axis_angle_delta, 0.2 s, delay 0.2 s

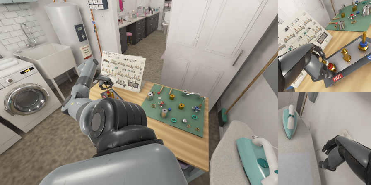R 527 -238 1109, 0 0 -100, 98 18 0, 34, tips 17 21 123, 26 72 125, 6 72 125, -15 72 121. L -23 785 983, 1 -10 -100, -91 -42 3, 6, tips 17 -30 108, 25 -59 108, 6 -44 69, -13 -42 61. Base. Head 77 43. Camera 69 81 1550, 17 72 -68, 97 -23 0

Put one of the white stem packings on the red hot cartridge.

right position: 0.0 0.0 0.0; gripper: 3.5; thumb: 0.0 0.0 0.0; index: 0.0 0.0 0.0; middle: 0.0 0.0 0.0; ring: 0.0 0.0 0.0
left position: 0.0 0.0 -2.5; rotation: 0.18 0.96 -0.22 0.1; gripper: 0.0; thumb: 0.1 -0.2 -0.2; index: 0.0 0.3 -0.1; middle: 0.0 0.0 0.0; ring: 0.0 0.0 -0.1
base: 0.0 0.0 0.0
